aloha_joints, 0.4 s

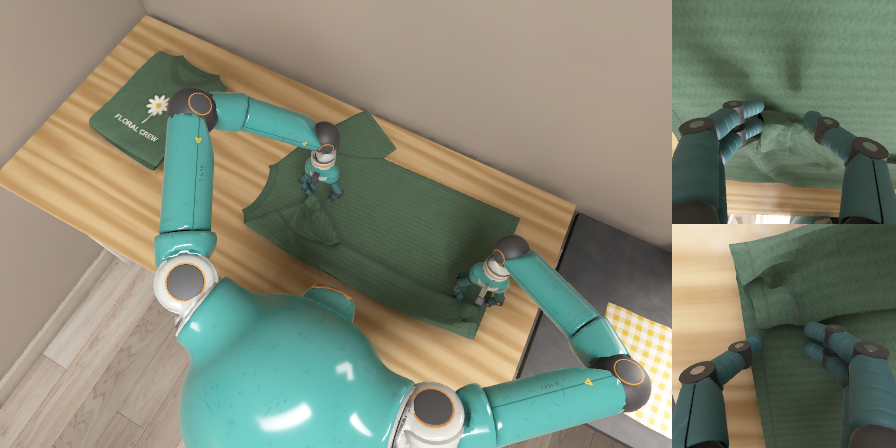R joints 82 73 -80 110 93 -79 -36, 397 -268 831, -19 -1 -98, 0 100 -1, 40, tips 0 -29 146, 12 28 147, -12 28 147. L joints 111 59 -113 100 -72 61 -37, 459 206 842, -13 0 -99, 1 -100 0, 40, tips 0 29 145, 12 -28 147, -12 -28 147. Torso joints 454. Base. Camera -10 -95 1958, 34 18 -92, 48 -88 0
[1.935, 1.037, -1.974, 1.738, -1.255, 1.060, -0.642, 0.31, 0.000, 0.029, 0.145, 0.012, -0.028, 0.147, -0.012, -0.028, 0.147, 1.429, 1.279, -1.393, 1.925, 1.628, -1.375, -0.625, 0.32, 0.000, -0.029, 0.146, 0.012, 0.028, 0.147, -0.012, 0.028, 0.147, 0.454, 0.000, 0.000, 0.000]

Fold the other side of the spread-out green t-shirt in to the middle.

[1.917, 0.999, -1.952, 1.627, -1.275, 1.052, -0.687, 0.31, 0.000, 0.030, 0.145, 0.012, -0.028, 0.147, -0.012, -0.028, 0.146, 1.442, 1.253, -1.382, 1.863, 1.621, -1.382, -0.656, 0.32, 0.000, -0.029, 0.146, 0.012, 0.028, 0.147, -0.012, 0.028, 0.147, 0.454, 0.000, 0.000, 0.000]
